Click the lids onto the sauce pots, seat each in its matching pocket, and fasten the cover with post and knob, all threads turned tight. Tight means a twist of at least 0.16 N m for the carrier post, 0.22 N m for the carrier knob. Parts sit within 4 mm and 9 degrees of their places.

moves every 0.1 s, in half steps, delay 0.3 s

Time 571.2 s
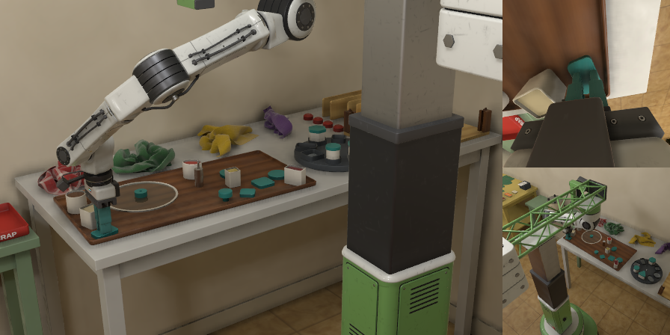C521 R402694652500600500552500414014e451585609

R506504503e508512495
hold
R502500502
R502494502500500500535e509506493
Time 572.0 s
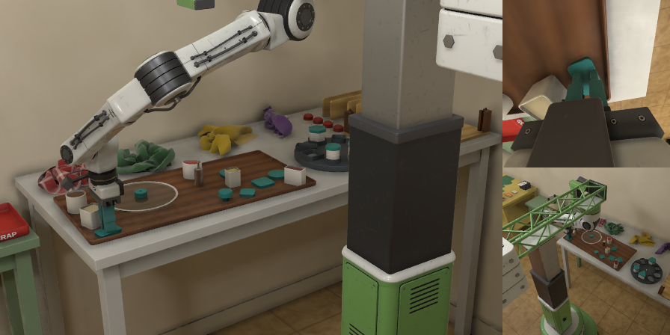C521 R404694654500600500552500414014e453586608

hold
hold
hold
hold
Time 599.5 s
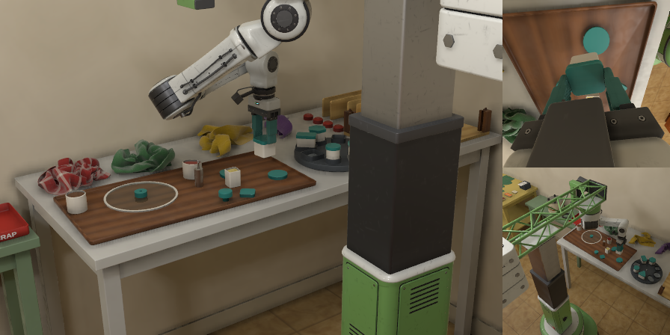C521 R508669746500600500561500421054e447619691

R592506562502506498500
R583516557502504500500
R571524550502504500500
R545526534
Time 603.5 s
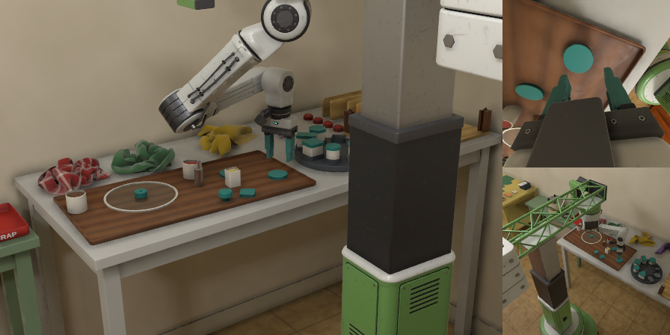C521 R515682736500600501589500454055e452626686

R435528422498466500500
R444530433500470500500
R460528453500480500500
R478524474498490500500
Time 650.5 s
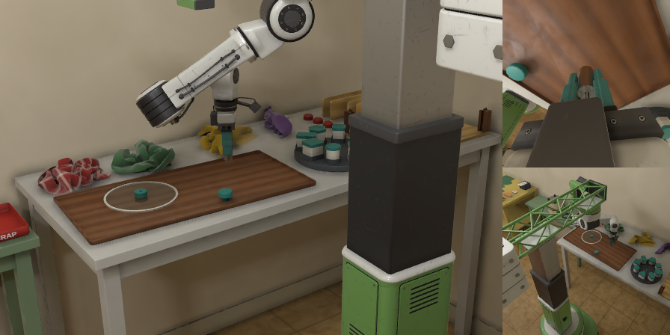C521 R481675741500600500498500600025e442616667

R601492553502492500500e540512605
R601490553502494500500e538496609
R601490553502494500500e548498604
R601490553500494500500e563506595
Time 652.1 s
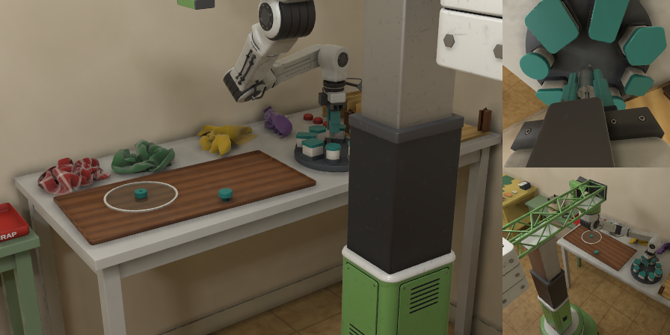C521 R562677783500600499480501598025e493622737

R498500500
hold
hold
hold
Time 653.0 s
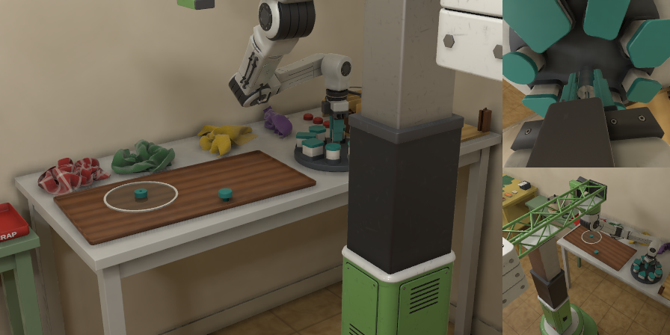C521 R563683784500600500480500598025e495625736

R500512498
R500506500
R500504500
hold
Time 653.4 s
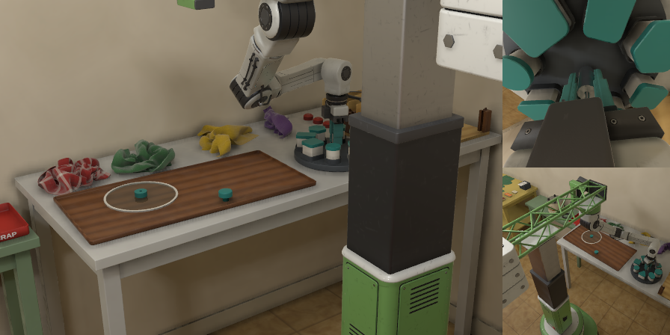C521 R563686784500600500480500598025e496626735

hold
R500504500500542500500
R500504500500586500500e489476517
R500504500500606500500
R500504500500606500500e488470521
R500504500500608500500
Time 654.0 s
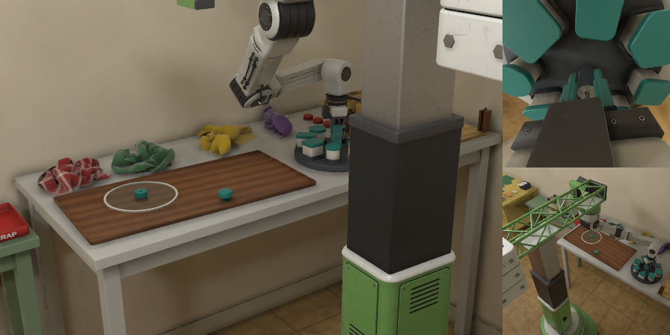C521 R563687784500600500500500600025e496626735

R500504498500608500500
R500504498500608500500e494470521
R500504498498608500500
R500504498500608500500
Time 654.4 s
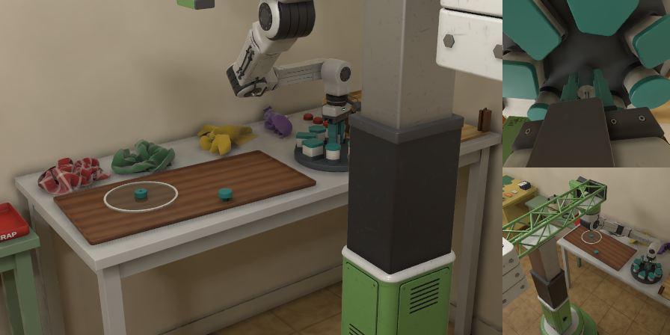C521 R563687784500600500569500572025e494619740

R500504498500608500500e497474516
R500504498500608500500
R500502498500608502500
R500502498500606502500e501474516
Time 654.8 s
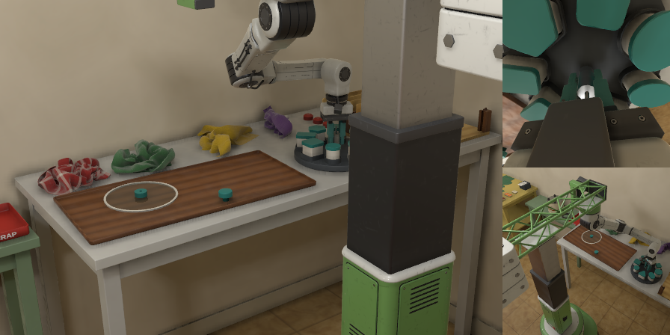C521 R563687784500600500599500513025e492614743

R498502498500606500500
R498502498500608502500
R498502498500608502500e503476514
R498502500500606500500
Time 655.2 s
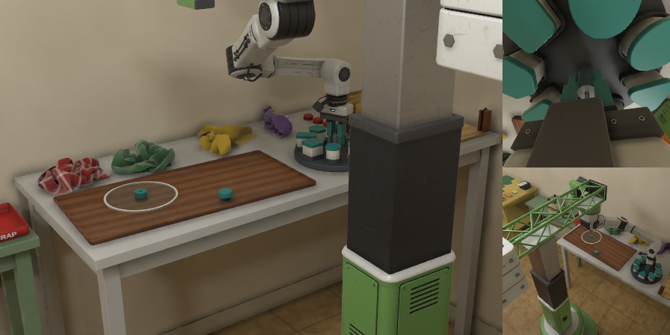C521 R563687784500600500574500433025e492608747

R498502500500606500500e503476514
R498502500500606502500
R498502500500606500500
R498502500500608500500e503482508
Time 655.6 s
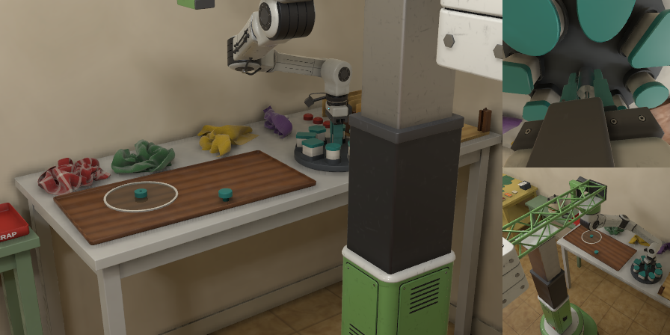C521 R563687784500600500506500400025e492603749

R498502500502608500500
R498502500502606500500e505480510
R498502500500606500500
R498502500502606500500
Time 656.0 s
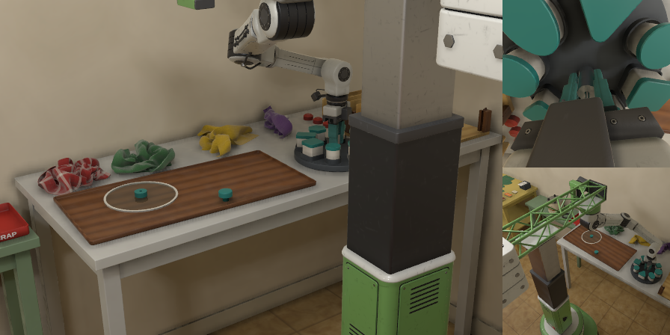C521 R563687784500600500434500425025e493599751

R498502500502606500500e503484508
R498502500500608500500
R500502500500600500500
R500502500500564500500
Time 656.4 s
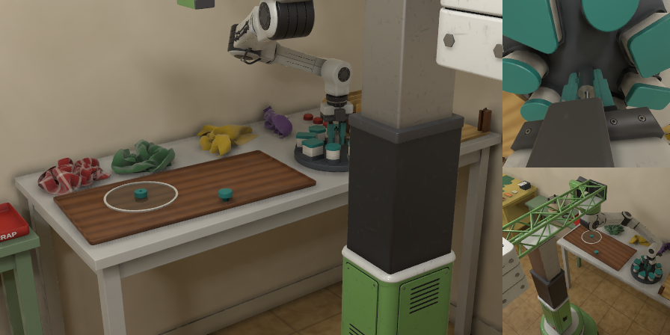C521 R563687784500600500400500492025e494596753

hold
hold
hold
R500502500500500500510
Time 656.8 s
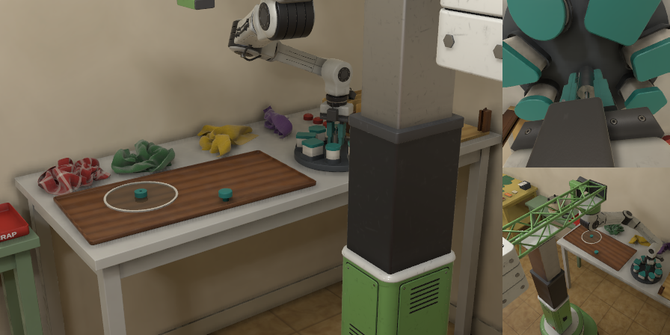C521 R563687784500600500412500547025e495594754

R500502500500500500506
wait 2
R500500500500476500500e500498500
R500498500500434500500
R500498500500402500500
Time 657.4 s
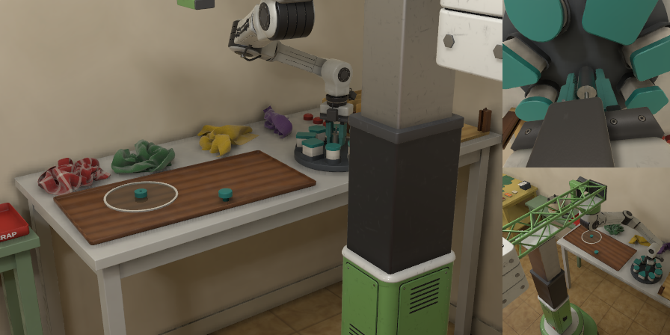C521 R563687784500600500412500548031e495594754

R500500500500390500500e495512494
R500500500500390500500
R500500500500390500500
R500500498500390500500e497518492
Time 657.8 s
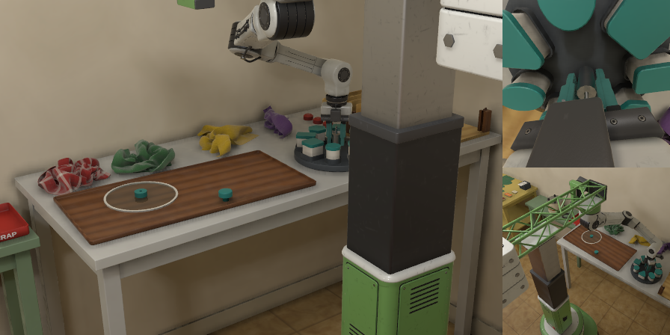C521 R563687784500600500400500509031e494595753

R500498500500388502500
R500498500500388502500e499514494
R500500500500390500500
R500500500500390500500
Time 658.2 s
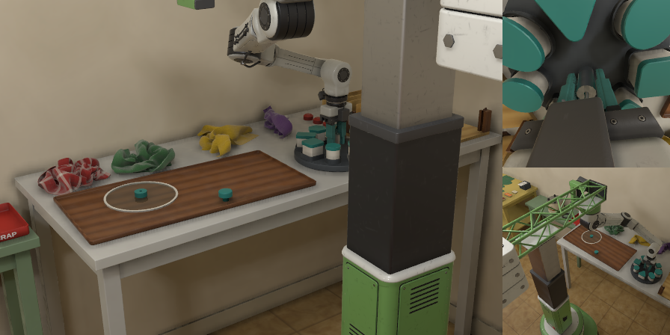C521 R563687784500600500424500434031e493598752

R502500498500390500500e497518490
R502500500500390500500
R500500500500390500500
R498500500500388500500e499522488
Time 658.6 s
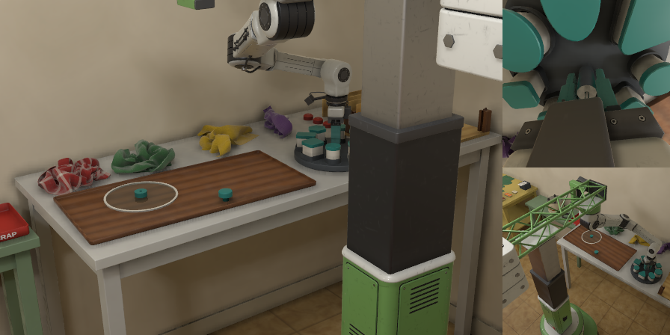C521 R563687784500600500495500400031e492603750

R500500498500390502500
R500498500500390502500
R500500500500390500500e501524486
R500500500500390500500
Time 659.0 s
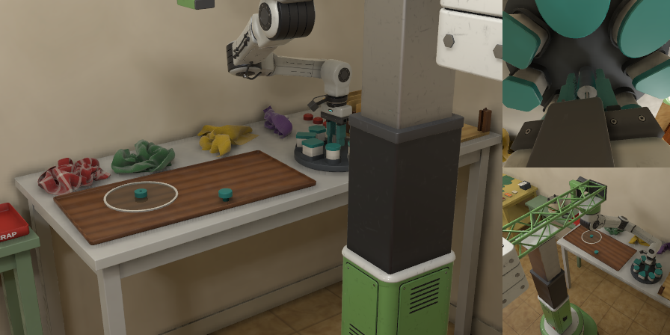C521 R563687784500600500569500427031e492607747

R500500500500390500500
R502500498500388500500e503528484
R500498500500388500500
R500498500500390500500
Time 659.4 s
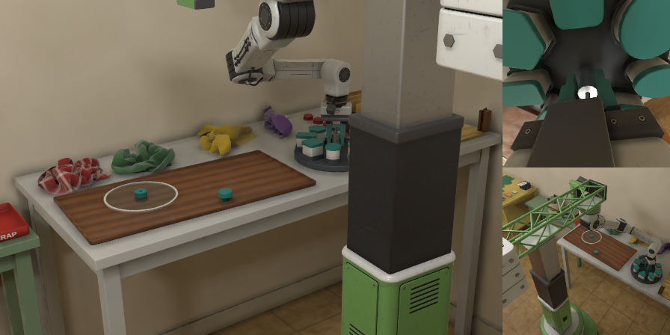C521 R563687784500600500600500498031e492612744

R500500500500390500500e506528479
R500500500500390500500
R500500500500390500500
R500500498500414500483e509522483
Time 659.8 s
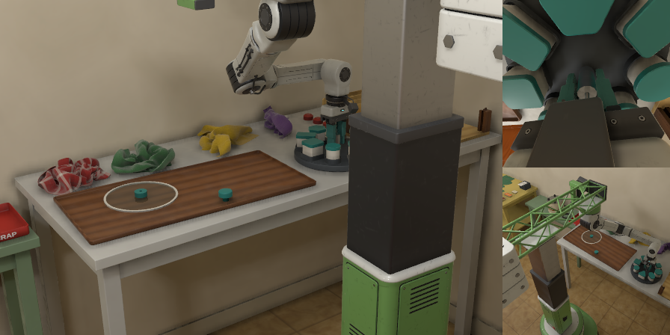C521 R563687784500600500577500564031e493618740

R500500500500454502500
hold
hold
hold
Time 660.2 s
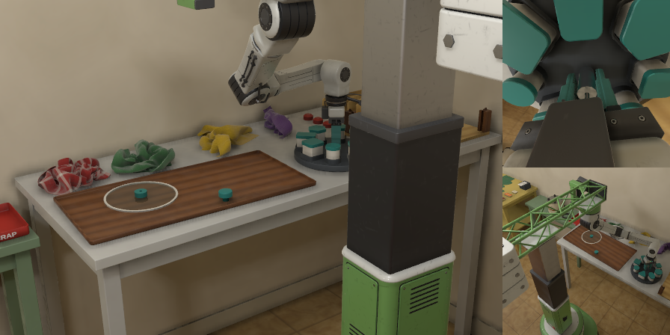C521 R563687784501600500504500600031e495624736

hold
R500498500502524500500
R500498500502566500500
R500498500500598500500e488472521
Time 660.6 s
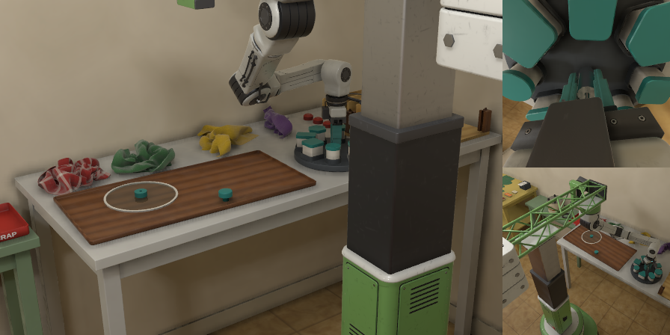C521 R563687784500600500497500600025e496624736

R502498500500610500500
R502498500500612500500e490468521
R500498498500610500500
R500498498500610500500e492468519
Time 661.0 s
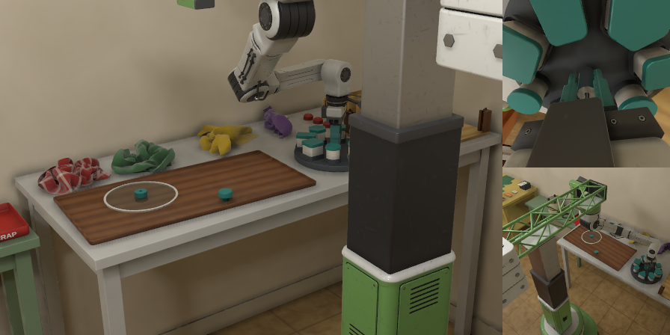C521 R563687784500600500537500593025e494621738

R500498498500610500500
R500498498500612500500
R500498498500612500500e495470516
R500498498500610500500
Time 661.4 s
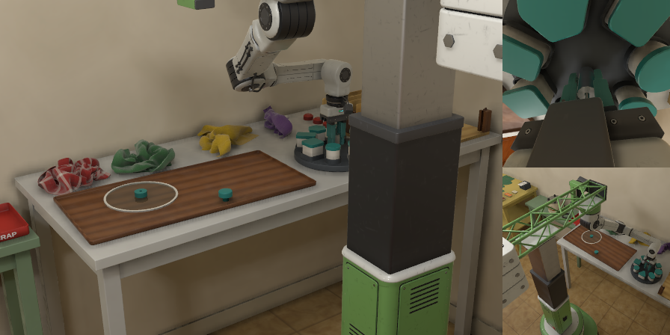C521 R563687784500600500593500538025e493615743

R500498498500610500500
R500498498500610500500e499474516
R498498498500612500500
R498498498500612500500
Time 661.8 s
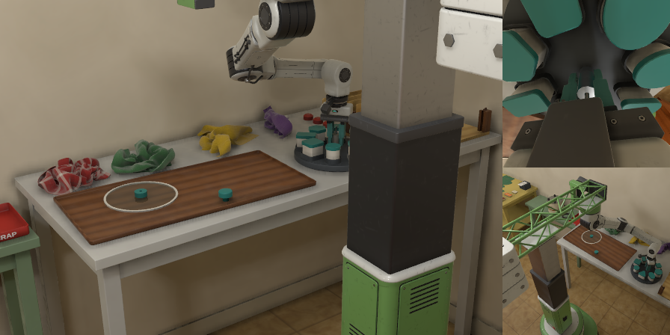C521 R563687784500600500591500459025e492609746

R498498498500610500500e501476512
R498498498500610500500
R498498498500612500500
R498498500500612500500e503478512
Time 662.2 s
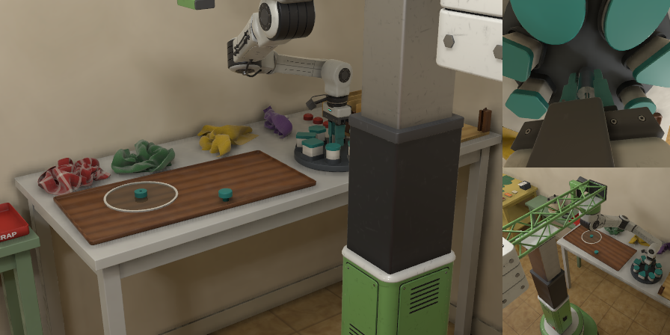C521 R564687784500600500533500406025e492604749

R498498500500610500500
R498498500500610500500
R498498500500610502500e505482508
R498498500500610500500
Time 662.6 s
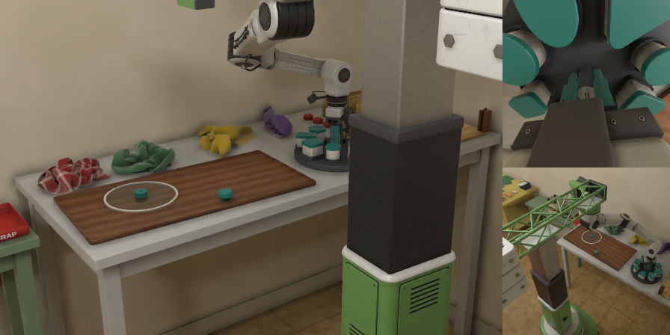C521 R564687784500600500455500411025e493600751

R498498500500612500500e505480510
R498498502500612500500
R498498502502612500500
R498498502502586500500e503486506
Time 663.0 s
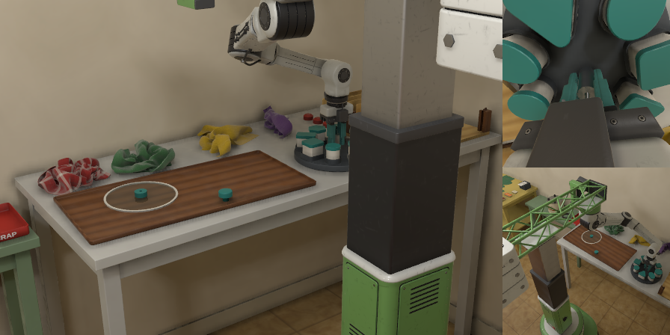C521 R563687784500600500405500470025e494597753

R500498502500544500500
hold
hold
hold
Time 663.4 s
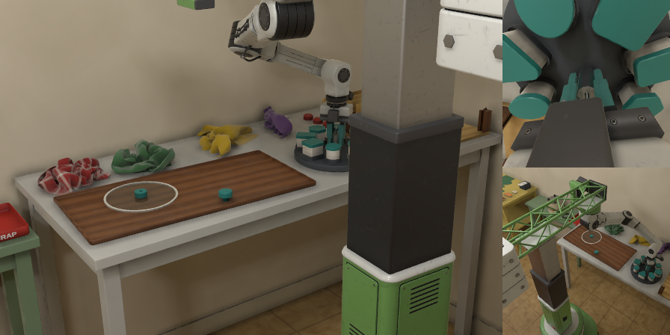C521 R563687784500600500410500543025e495593754

R500496502502500500510
R500496502502498500506
R500496502500498500500
R500498500
R500500498500476500500
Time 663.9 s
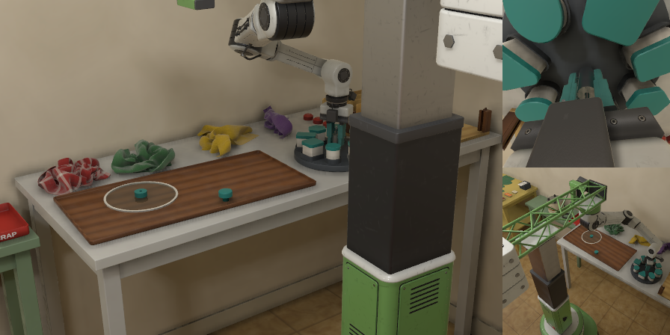C521 R563687784500600500412500548025e495593754

R500500498500434500500
R500500500500402500500e495512494
R500500500500390500500
R500498500500390500500
